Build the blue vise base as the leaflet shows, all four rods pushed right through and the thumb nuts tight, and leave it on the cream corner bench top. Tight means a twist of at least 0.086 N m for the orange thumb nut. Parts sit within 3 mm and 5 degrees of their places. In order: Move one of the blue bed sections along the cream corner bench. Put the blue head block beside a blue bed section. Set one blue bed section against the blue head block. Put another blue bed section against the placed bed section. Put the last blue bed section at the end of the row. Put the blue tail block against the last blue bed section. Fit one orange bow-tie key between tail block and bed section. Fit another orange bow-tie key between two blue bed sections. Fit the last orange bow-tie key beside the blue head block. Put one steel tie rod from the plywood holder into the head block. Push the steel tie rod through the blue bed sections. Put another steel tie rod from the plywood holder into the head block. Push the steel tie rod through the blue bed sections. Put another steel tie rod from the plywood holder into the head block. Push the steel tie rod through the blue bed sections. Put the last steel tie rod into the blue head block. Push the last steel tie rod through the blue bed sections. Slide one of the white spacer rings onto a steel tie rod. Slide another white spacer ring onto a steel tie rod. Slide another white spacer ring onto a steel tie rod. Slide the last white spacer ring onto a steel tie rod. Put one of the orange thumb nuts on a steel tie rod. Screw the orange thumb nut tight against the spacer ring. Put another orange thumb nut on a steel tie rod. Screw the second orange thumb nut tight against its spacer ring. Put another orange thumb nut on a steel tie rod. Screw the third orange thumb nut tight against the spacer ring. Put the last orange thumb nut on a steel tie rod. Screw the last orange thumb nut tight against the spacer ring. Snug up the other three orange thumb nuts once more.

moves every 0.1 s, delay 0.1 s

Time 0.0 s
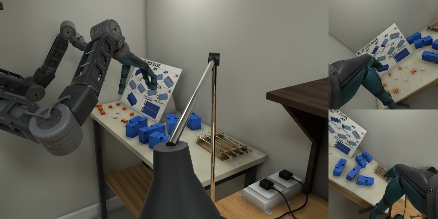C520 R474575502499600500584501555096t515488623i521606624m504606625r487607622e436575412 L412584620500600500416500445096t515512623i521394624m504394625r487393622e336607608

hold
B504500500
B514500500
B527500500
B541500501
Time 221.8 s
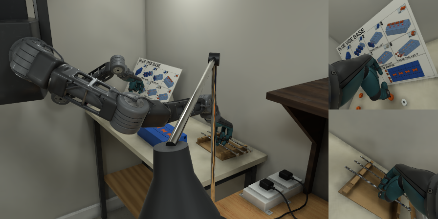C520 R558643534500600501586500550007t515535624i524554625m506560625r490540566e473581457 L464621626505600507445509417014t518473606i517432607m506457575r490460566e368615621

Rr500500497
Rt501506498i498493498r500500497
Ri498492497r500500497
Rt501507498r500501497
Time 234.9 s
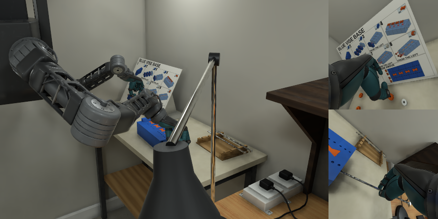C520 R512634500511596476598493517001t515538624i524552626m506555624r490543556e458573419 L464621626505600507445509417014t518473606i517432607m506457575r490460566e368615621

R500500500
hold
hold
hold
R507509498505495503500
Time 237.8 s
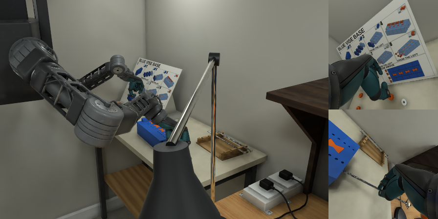C520 R513636500512595471598494520001t516538624i524552626m507554624r490543556e459574421 L464621626505600507445509417014t518473606i517432607m506457575r490460566e368615621

R497496503497503499500
R498498501498502499500
hold
hold
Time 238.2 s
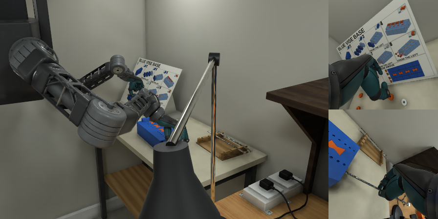C520 R512634501513593467598492518001t516538624i524552626m507554624r490543556e460576424 L464621626505600507445509417014t518473606i517432607m506457575r490460566e368615621

hold
hold
R500499501499500500500i497489495
R499499501
R499499501
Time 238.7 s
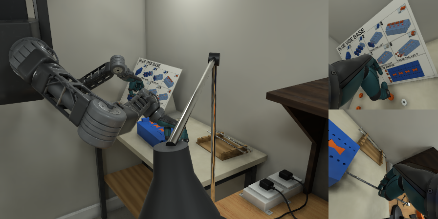C520 R512634501513593466598492518001t516538624i523552626m507554624r490543556e460576424 L464621626505600507445509417014t518473606i517432607m506457575r490460566e368615621

R499499500
R499498500500499500500
R499498500
R499499500501499501500
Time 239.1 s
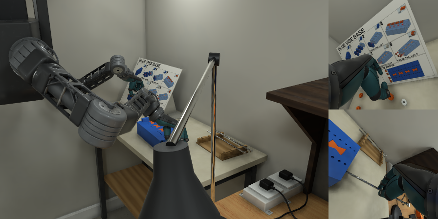C520 R511633501514593466598492518001t516538624i523552626m507554624r490543556e460576424 L464621626505600507445509417014t518473606i517432607m506457575r490460566e368615621

hold
R500499500502499501500
R501500500502499501500
R503503499504497502500
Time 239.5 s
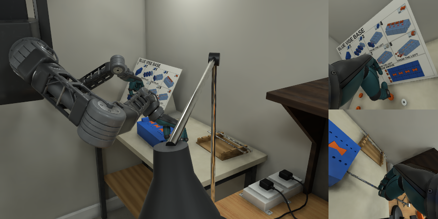C520 R511633501513594468598493519001t516538624i523552626m507554624r490543556e460575423 L464621626505600507445509417014t518473606i517432607m506457575r490460566e368615621

R506507499507495504500
R507509498508495504500
R507509498508495504500
R506509500508495504500t503518493i498489496m499493496
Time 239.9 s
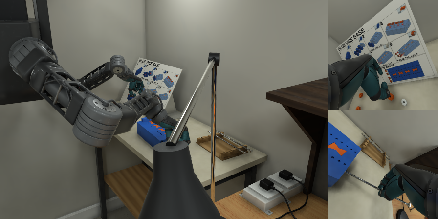C520 R513636501510597476597496524001t516538624i523552626m507554624r490543556e458573419 L464621626505600507445509417014t518473606i517432607m506457575r490460566e368615621

R507509501508495504500
R506509502507495504500
R505509501507495504500
R504508502506496503500
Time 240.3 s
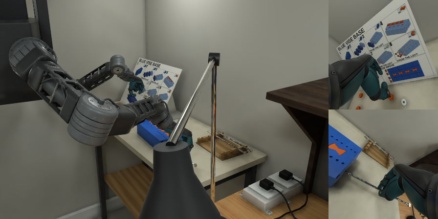C520 R515640502505599489595499532000t515538624i524552626m507554624r490543556e456570416 L464621626505600507445509417014t518473606i517432607m506457575r490460566e368615621

R504507503506496502500
R503507504505497502500
R503506503504497502500
R502504503
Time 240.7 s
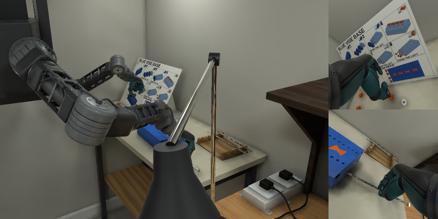C520 R517643503502600496593499536000t515538624i524552626m507554624r490543556e455570416 L464621626505600507445509417014t518473606i517432607m506457575r490460566e368615621

hold
hold
hold
hold
R493500511500500501500
